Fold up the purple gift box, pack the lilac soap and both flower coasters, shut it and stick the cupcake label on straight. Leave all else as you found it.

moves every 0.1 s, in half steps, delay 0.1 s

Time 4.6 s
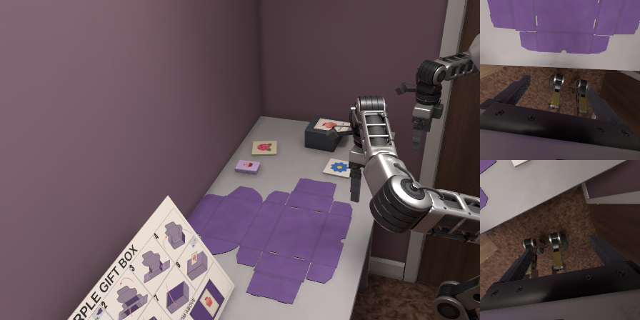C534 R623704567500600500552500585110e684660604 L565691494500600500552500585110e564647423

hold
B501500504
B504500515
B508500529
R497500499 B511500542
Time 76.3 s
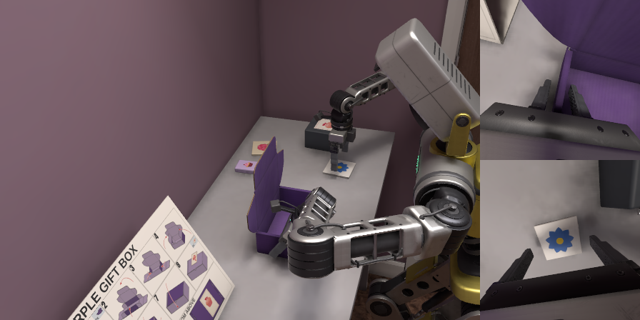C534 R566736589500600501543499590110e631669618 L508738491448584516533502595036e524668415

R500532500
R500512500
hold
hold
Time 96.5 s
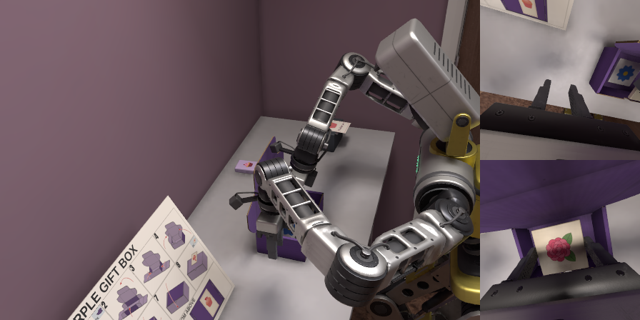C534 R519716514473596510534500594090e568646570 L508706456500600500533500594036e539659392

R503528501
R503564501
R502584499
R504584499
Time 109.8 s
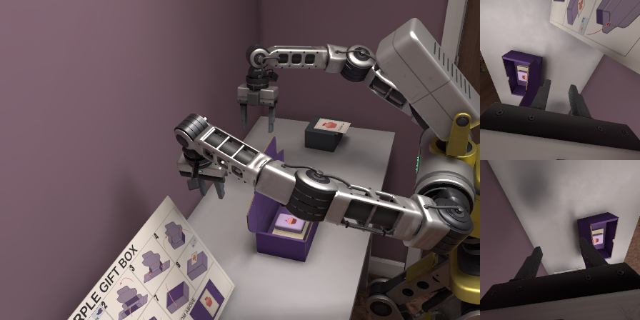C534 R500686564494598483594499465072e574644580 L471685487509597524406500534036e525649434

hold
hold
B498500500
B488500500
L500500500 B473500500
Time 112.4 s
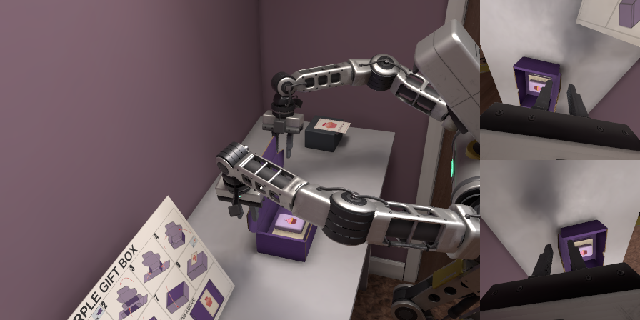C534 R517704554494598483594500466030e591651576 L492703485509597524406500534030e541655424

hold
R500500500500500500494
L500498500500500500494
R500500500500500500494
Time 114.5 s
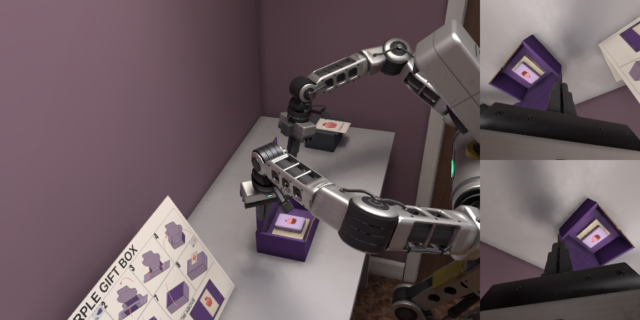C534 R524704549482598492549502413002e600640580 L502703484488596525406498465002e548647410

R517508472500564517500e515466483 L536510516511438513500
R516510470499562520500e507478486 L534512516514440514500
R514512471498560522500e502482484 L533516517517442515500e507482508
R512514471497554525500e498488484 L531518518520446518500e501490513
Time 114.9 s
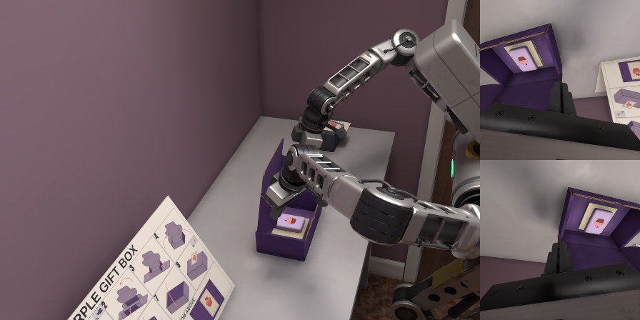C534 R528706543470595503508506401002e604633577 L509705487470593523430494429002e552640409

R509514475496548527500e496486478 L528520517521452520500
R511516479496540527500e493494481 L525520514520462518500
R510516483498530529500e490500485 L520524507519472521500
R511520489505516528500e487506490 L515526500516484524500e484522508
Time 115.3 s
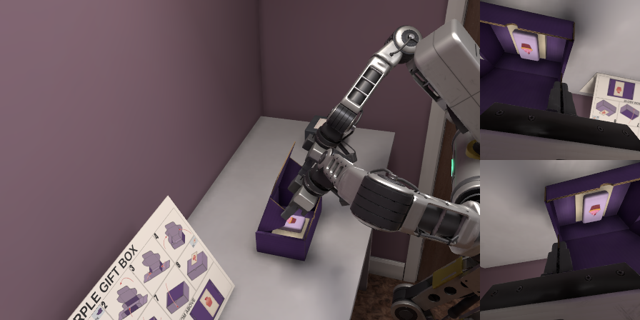C534 R530709537455588516469501405002e603630572 L515708490448583520463499407002e553637413

R510522494509504529500e485512495 L514528497512496525500e476540499
R512522497511498528500e484514493 L510530494508502527500e476544499
R510522498512496525500 L508530493506504526500e477544501
R506512498508496514500 L504520494503504514500e486532497
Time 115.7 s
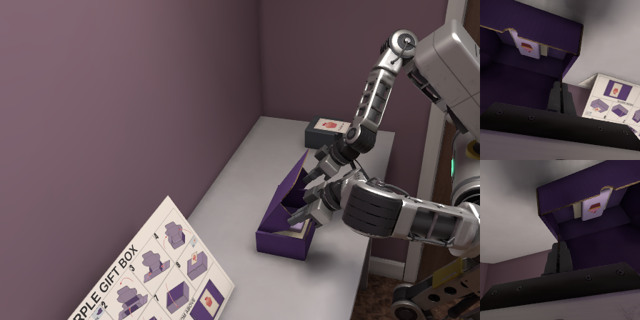C534 R533714535435572525461497408002e600632571 L519713490428565525470503405002e549643414

R502504499503498503500 L501510497
R500500500 L499506498499500498500
hold
hold
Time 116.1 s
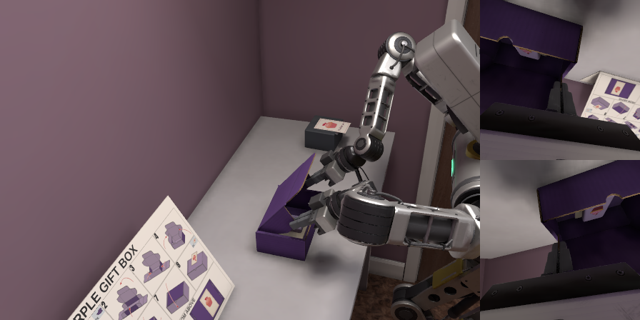C534 R534716535430567526463497407002e598633570 L520715490424559527468503405002e547647414

R499500498499500498524
hold
R500500500
hold
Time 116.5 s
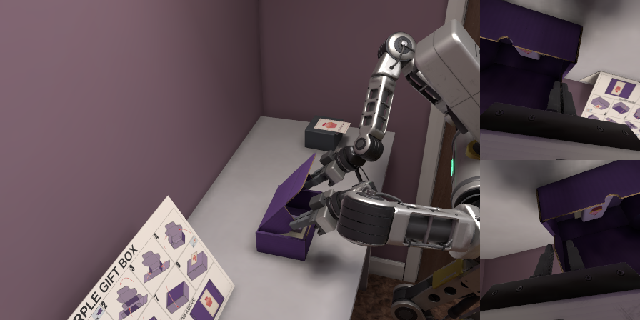C534 R534716535430567526463498407026e598633570 L520715490424559528468503405002e547647414

R503500503
R526502507501496497500
R547500516504486494500e527512552
R540484542509468486500e565522599
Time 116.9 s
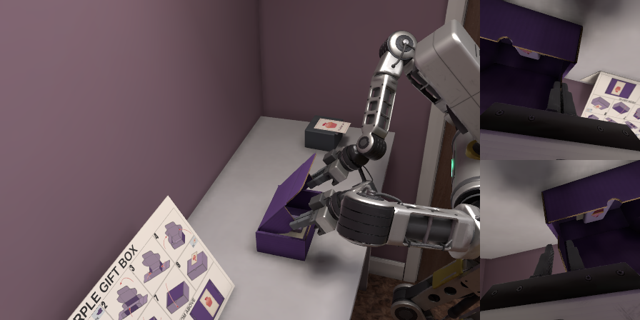C534 R538716536431568524466499406026e600632571 L520715490424559528468503405002e547647414

R522470562512452476500e601508604
R505462550511448474500e593486562
R490460534515454477500
R480456521513456480500
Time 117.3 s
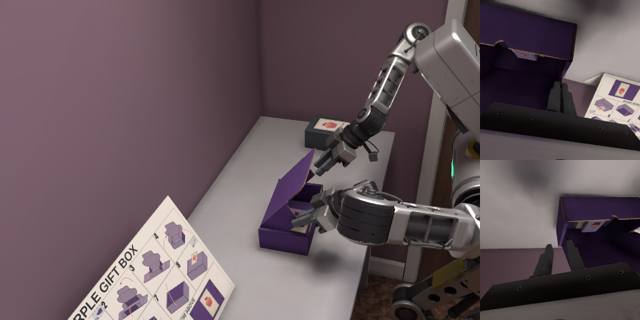C534 R542710545437577506501509400026e616634589 L520715491425559529467503406003e547647414

R477456507513452478500e513518521
R476456505512448476500e494548533
R479460506512448476500e476556527
R475456503514442475500e458548508
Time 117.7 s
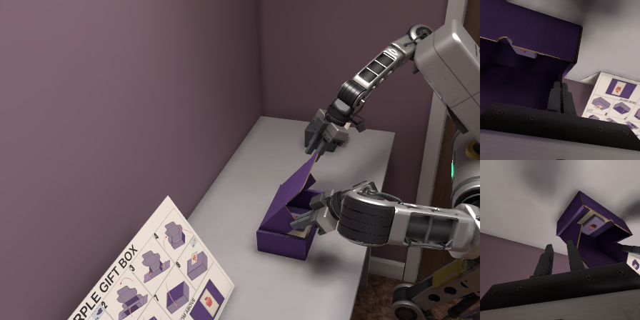C534 R537700547452587492539514409026e620637593 L520715490424559528467503406002e547647414

R469448497516432470500e435526476
R462452474515428468500
R456468433513440473500
R452484407510456481500
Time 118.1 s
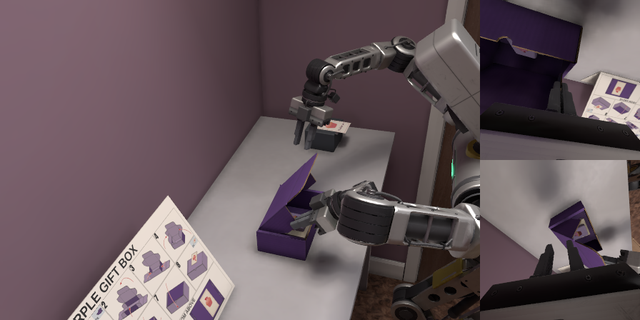C534 R531690545475596484576509436026e607643589 L520715490424559528467502406002e547647414

R451494397509466486500
R457496407506472489500
R469498433503480492500
R482498464503490497500
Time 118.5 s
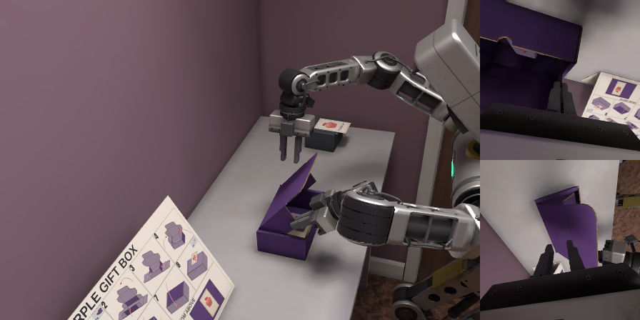C534 R520688522494599486593500463026e588644565 L520715490424559528467503406002e547647414

R492500486 L495504498
hold
R498500501500500500500
R498500501
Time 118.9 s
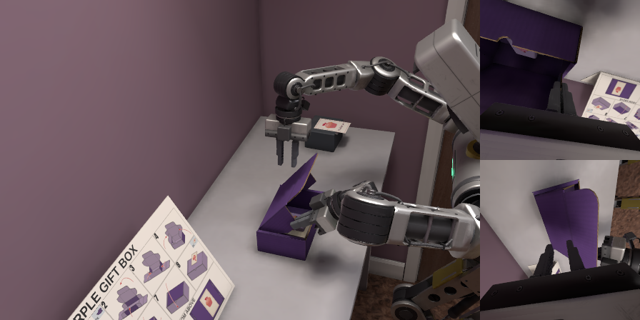C534 R519688519495599487594500465026e585645558 L520715490424559528467503406002e547647414

hold
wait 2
R498500501
R496500501
R498502501
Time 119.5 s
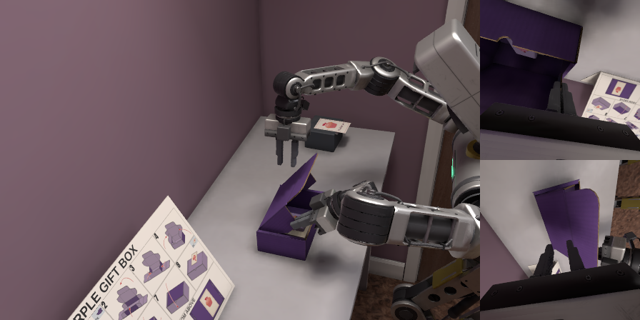C534 R519688519495599487594500465026e585645558 L520715490425559528467503406002e547647414

hold
hold
R514508497500500500529
R525516492
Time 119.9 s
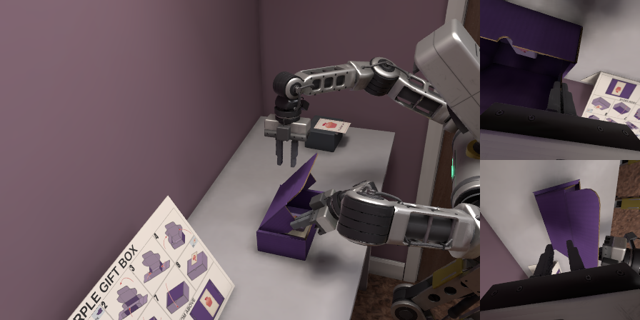C534 R519688519495599487594500466026e585646558 L520715490425559528467503406002e547647414

R527520492
R522522491
R519526493501500502500e511496517
R517532493501500504500
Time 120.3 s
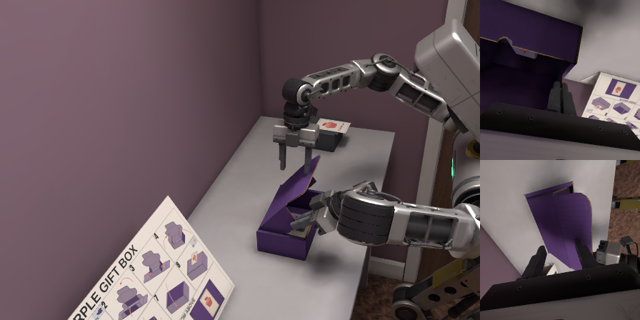C534 R524692517495599487594501466055e587645563 L520716490425559528467502406002e547647414

R512536497502500506500
R506538500503500507500
R501534502504500509500
R497526503506500509500
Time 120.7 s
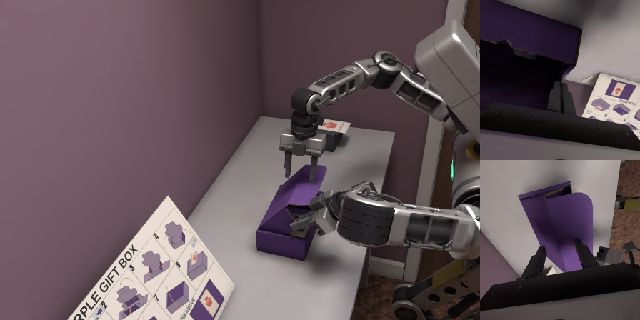C534 R527698516490599488594505465056e589645567 L520716490425560528467502406002e547648414

R495520504505500507500
R493516505502500506500 L497498499500498500500
R496512506501500504500
R496512506
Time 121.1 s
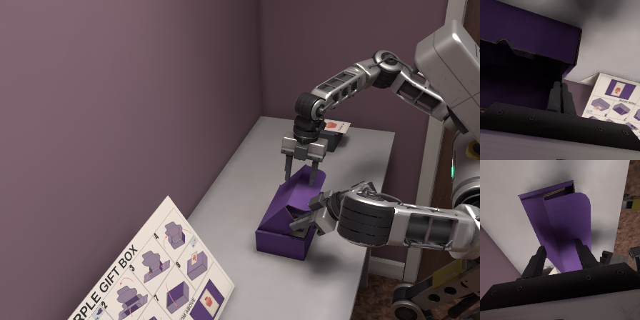C534 R527700516486598489593510465056e589645568 L520716490425560527467502405002e547647414

hold
hold
L498498490500498500520
L501498480e502514471
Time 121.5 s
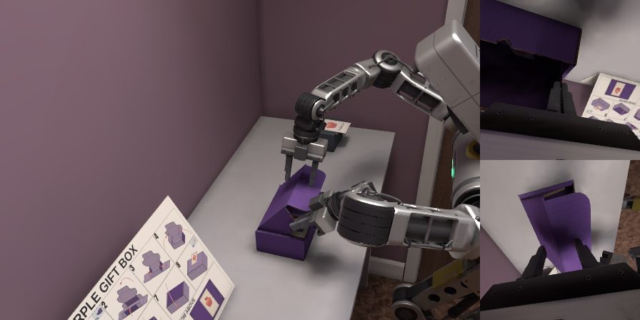C534 R527701516486598489593510465056e589645568 L520716489425560527468502405004e547647414

L525494475497504493500e509514458
L540494465490506485500e520498451
L520494443486502480500e533496436
L484502427485498472500e539518414
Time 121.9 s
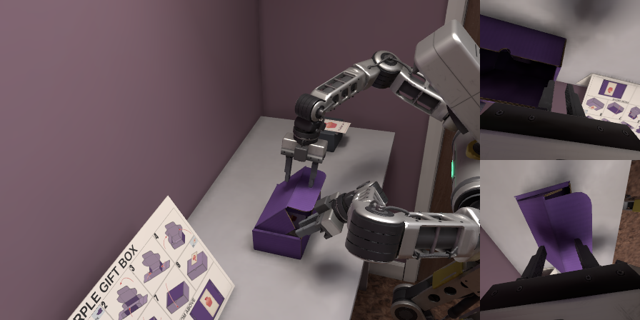C534 R526702516486598490593510465055e589645568 L525715482430566526465500406022e549649405

L447510441492504458500e537532419
L422512471502514450500e522526453
L409514497507514452500e494512500
L407516515505512457500
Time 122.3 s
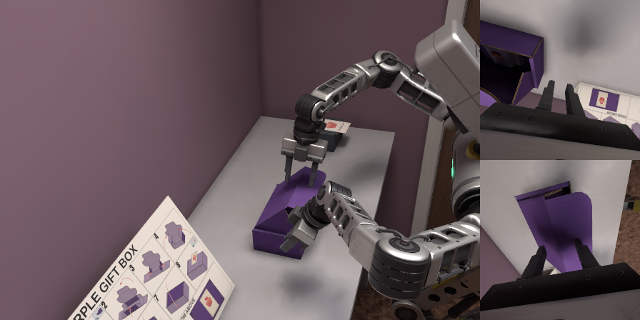C534 R527702516486598490593510465056e589645568 L514716472451584525463505407022e556653390

L407520532499508464500
L409524542496504469500
L421522546495502476500
L436520545495500481500
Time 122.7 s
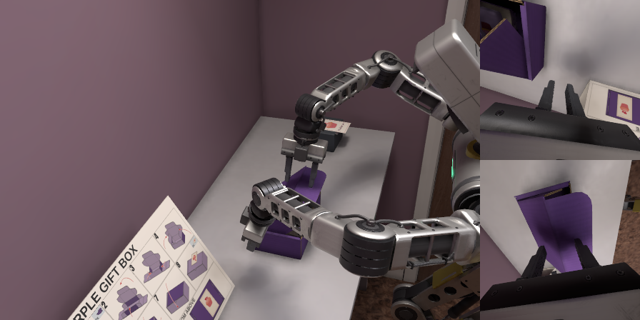C534 R527702516486598490593510465056e589645568 L494720478479594527461518410022e546656405

L442520542495500483500
L460524561497502482500
L486526589499500481500
L515526604499500486500
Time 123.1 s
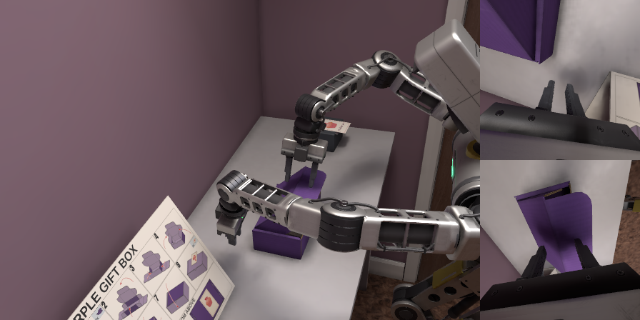C534 R527702516486599490593510465056e589645568 L481725492496597525463522410022e539664428

L538524601500500489500
L545518592500500494500
L546514583498500494500
L533508556
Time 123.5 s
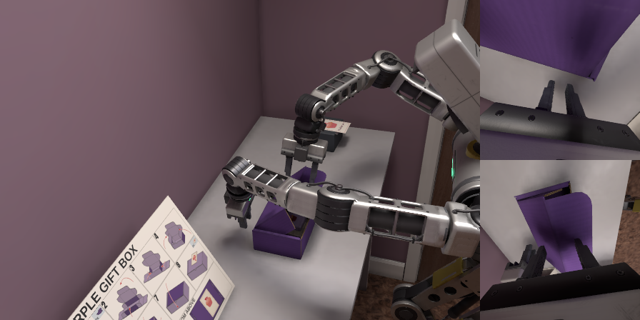C534 R527702516486599490593510465056e589645568 L490730513504597524465524410022e540670450

L513504523
L501500502
hold
hold
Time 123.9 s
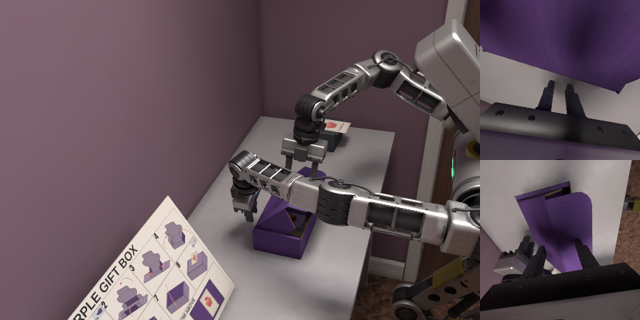C534 R527702516486599490593510465056e589645568 L493731519504597524465524409022e541671455

hold
hold
L497502499
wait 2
L503500501499500498540
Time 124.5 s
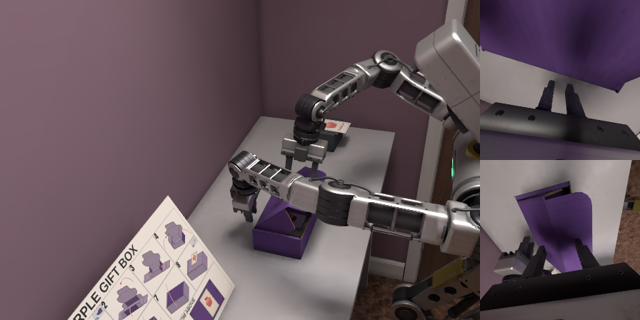C534 R527702516486598490593510465056e589645568 L492731518504597524465524409022e541671455

L507500502499500496540
L514502499499500496540
L519502495499500496540
L519500493499498496538
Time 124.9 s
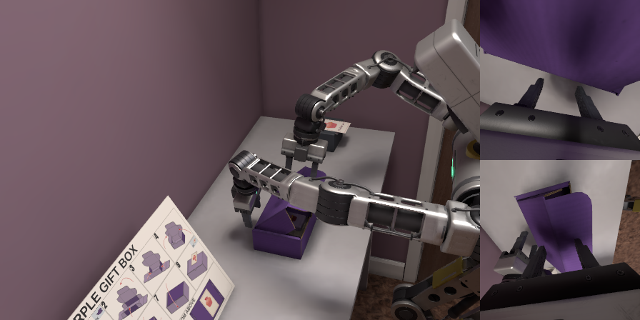C534 R527702516486598490593510465056e589645568 L494731518506597523465524409062e541671454

R496504501 L519500493
R496512501501500504500 L515500494499500498500
R496522501503500507500 L509500496
R494530502 L508502499
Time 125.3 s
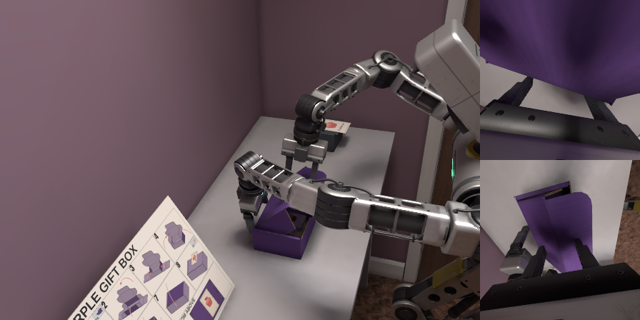C534 R527702516485598490593511465056e589645568 L498731517507597523466524409100e540669450

R493536503500500500500
R487538505499500496500
R485538506499500496500
R485536506
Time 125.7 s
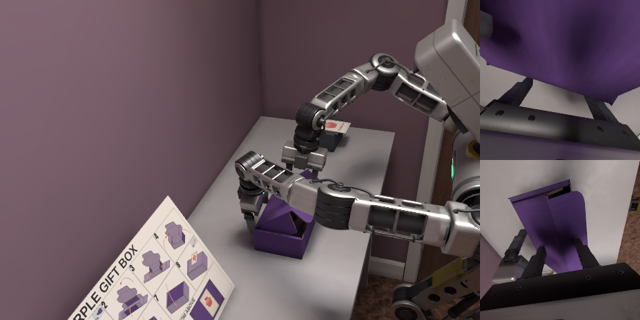C534 R526709516486598490593510465056e588648569 L498731517507597523467524409100e540668449

R487534505501500504500 L504502500
R491530504504500509500
R496526501505500513500
R499522503506500515500
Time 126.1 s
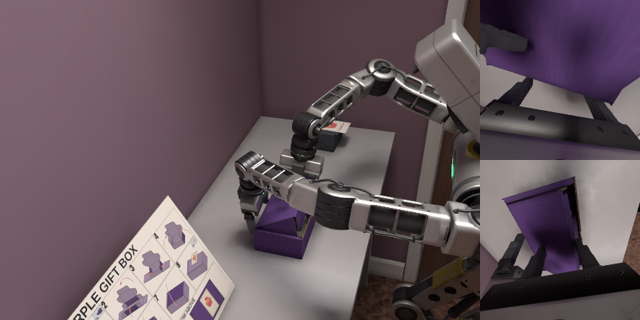C534 R525715517485598490593511466056e587651569 L498731516507597523467524409100e540668449

R503518501507500517500 L504502500
R503518501506500515500
R504516499504500511500
hold
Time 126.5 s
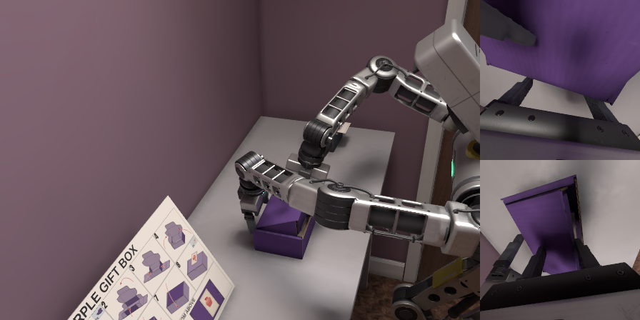C534 R526719516474596494591523466056e588650570 L498731516507597523467524409100e540668449

R500506500
hold
hold
R512508497498500494524
R523512493496500491500
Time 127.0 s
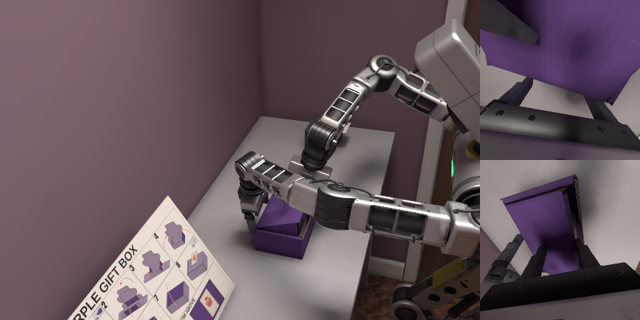C534 R526720516472596495591525467057e588649570 L499731517508597523467524409100e540668449

R521514494496500484500
R511512496495500483500
R507516497493500483500e491514495
R507518497493500483500
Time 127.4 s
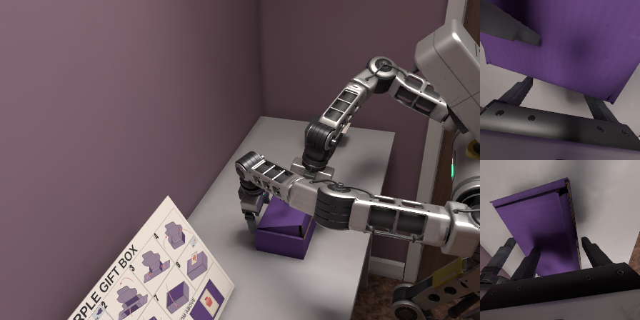C534 R529721515480598493593517466081e588651571 L499731516508597523467524409100e540668449

R506518498495500487500
R504518499497500493500
R502518499
R502518499
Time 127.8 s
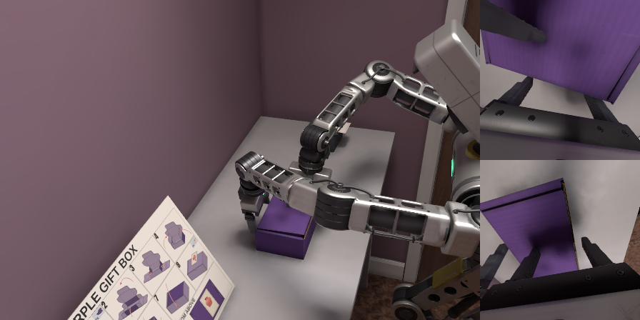C534 R530724515487599489593508465081e587653571 L499731517508597522466524409100e540668449

hold
hold
R502508499
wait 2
R503468501 L487470501
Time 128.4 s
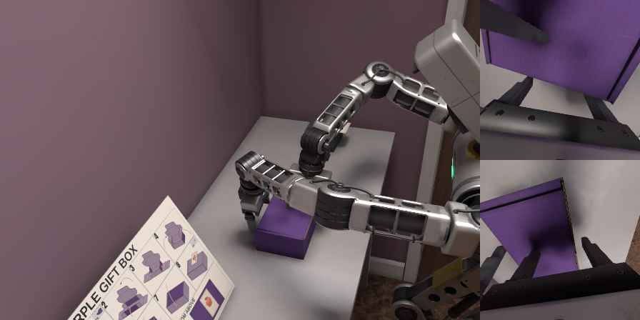C534 R530726515487599489593509465081e587654571 L499731517508597522466524409100e540668449

R506430509502500499500 L478438500
R514424542506502510500 L485414489
R528446575514502520500 L497408471496502501500e507448484
R534466596517504528500 L511424440491502504500e504436445
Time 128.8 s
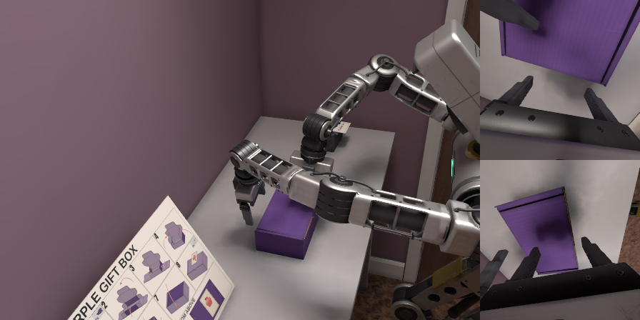C534 R532715519484598492593512465081e591648574 L496719516508597523466524409100e541664451

R537476606520504529500 L526448419487502505500
R539480609521504531500e590474565 L523470428488500503500
R537480610521504531500 L516484453492500501500
R539480609521504531500 L509494479
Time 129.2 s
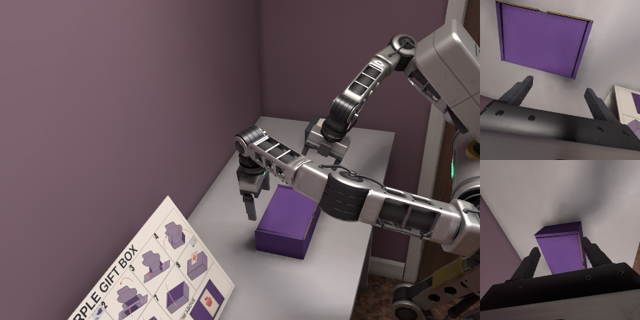C534 R540708541463592507586537466081e609640589 L500706501505599515465516408100e542652437

R539480603520504529500 L502498495
R529486579515504522500
R517492549510502513500e547510522
R507496523e522502506
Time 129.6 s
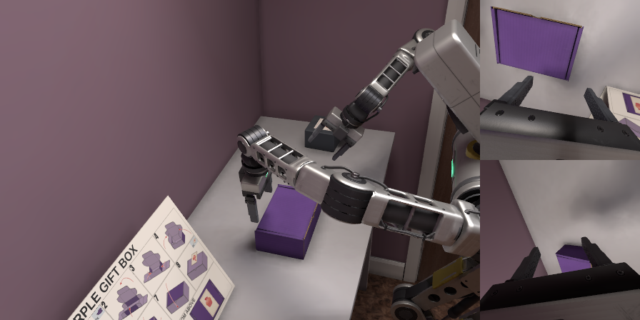C534 R548704563444581520575559471081e629643601 L501705499505599513465514408100e542651434

R502498506503500501500
L500500500
hold
hold
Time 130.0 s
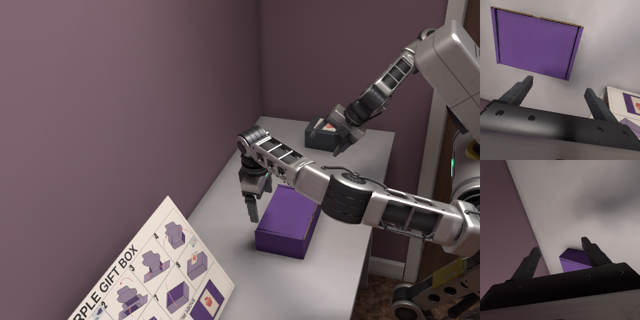C534 R549704566442579522574562472081e632644602 L501706498505599513465514408100e542651434

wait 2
R495502498496500501500
R488506496491496504500
R480508493484492508500
R476508492477490513500e515542522
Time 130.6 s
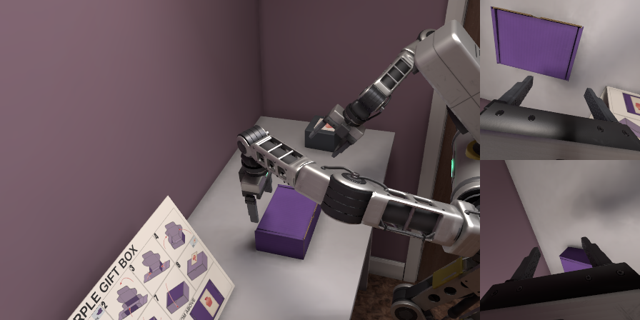C534 R548704565442579520573562471081e632645603 L501706498505599513465514408100e542651434

R471508497474490517500e522554528
R465508505472490522500e528560528
R465504514470490527500e538562526
R471500529469492531500e550566523
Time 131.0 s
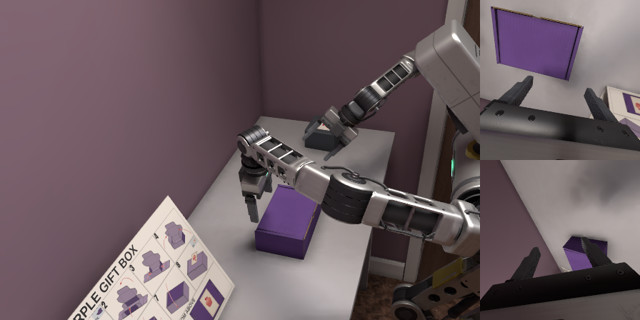C534 R541706565431572499567565464081e636655608 L501706498505599513465514408100e542651434

R479496549473494536500e561570519
R487494572481498538500e570566513
R503496589486502540500e578558506
R521496603493506542500e588546500
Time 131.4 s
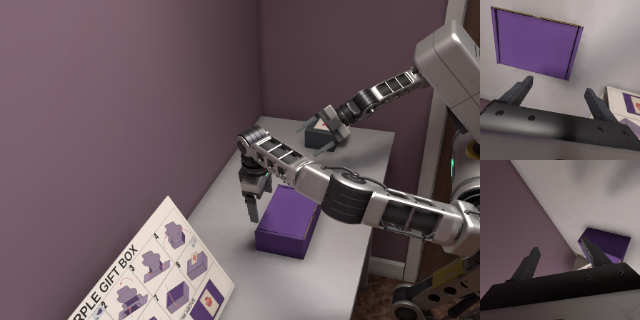C534 R536705575415550484551572454081e649670612 L501706498505599513465514408100e542651434

R543496614504508542500e593534489
R562494618513508538500e593524480
R579494613518508534500e589510475 Le500500500
R591492604524508529500e586496473
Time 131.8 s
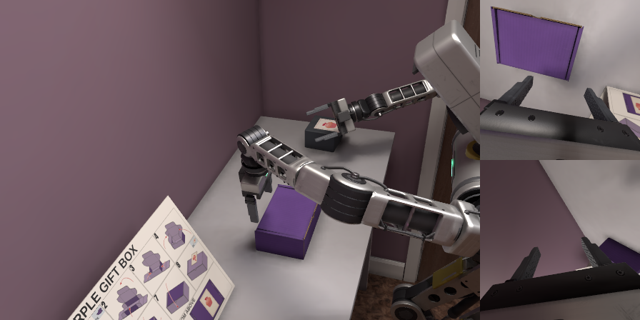C534 R545705600403522489524585453081e669678610 L501705499505599513465514408100e542651434

R602490595531506524500e581480466 Le500500500
R604484577531504520500e570470464
R597484556532502515500e558468466
R587480541530500512500e546468469
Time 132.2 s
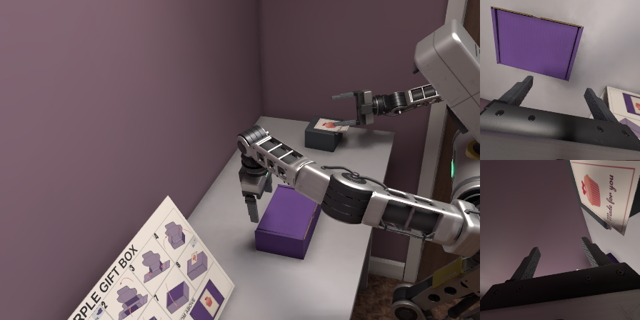C534 R564703618400507496507595469081e686674602 L501706498505599513465514408100e542651434

R578480527528498506500e538466470
R564484520525496503500e528466474
R547486511518496502500e515474483
R533490506512496502500
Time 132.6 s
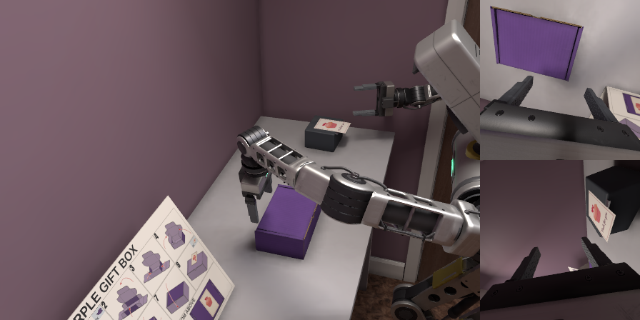C534 R584698627400500496500600494081e695667596 L501706498505599513465514408100e542652434

R519494503507498502500
hold
hold
hold
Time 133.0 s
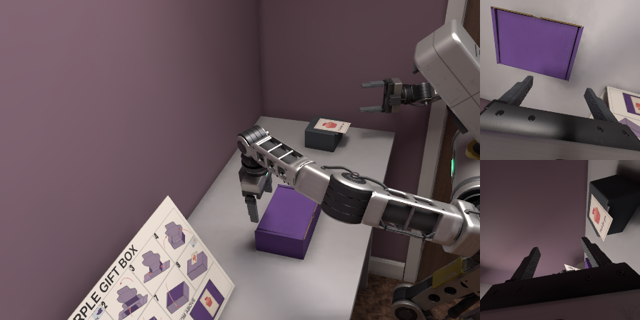C534 R589697628400500494500600500081e697665594 L501706498505599513465514408100e542651434

hold
R496536500500500500460
R491574499500500500460
R488588498500500500460
R490586497500500500483
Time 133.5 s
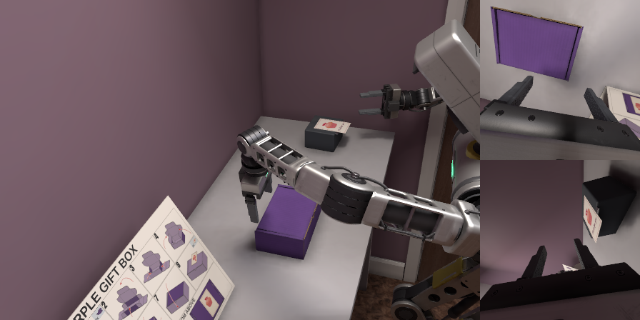C534 R588705628400500494500600500041e694667596 L501706498505599513465514408100e542651434

R486580497
R478572498
R469544497
R461516498
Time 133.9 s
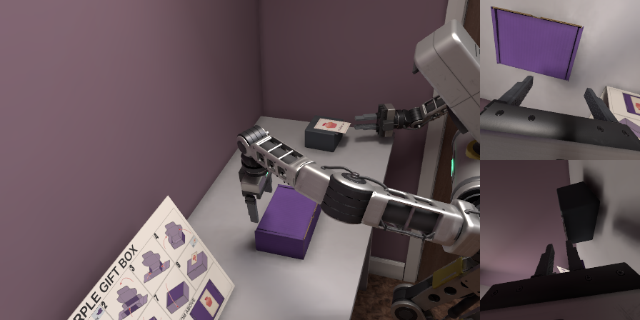C534 R585722627400499494499600500024e685674603 L501706498505599513465514408100e542651434

R458502497499502498500
R461498498
R476498499
hold
